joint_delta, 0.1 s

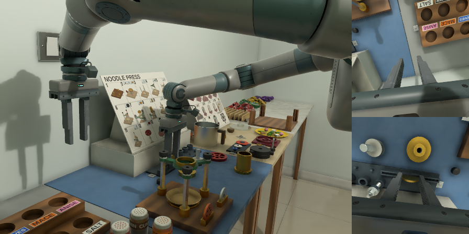R joints 69 28 -88 88 72 -82 63, 632 -136 43, 0 0 -100, 4 100 0, 47. L joints 100 25 -118 66 -71 72 -151, 753 227 194, 0 0 -100, 12 99 0, 38. Torso joints 786. Base. Camera 151 808 449, 44 -87 -22, -89 -46 5

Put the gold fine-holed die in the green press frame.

R504502502506503495502483 B500500500
